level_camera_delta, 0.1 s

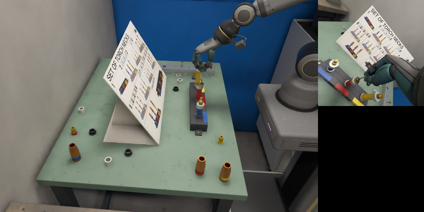R 151 445 737, 0 100 0, -100 0 9, 0, tips 12 32 105, 20 41 105, 5 47 106. Base. Camera 627, 0 64 77, 100 0 0

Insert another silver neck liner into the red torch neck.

R500505499500500500501t501504499i500501501m500498499 B500500500
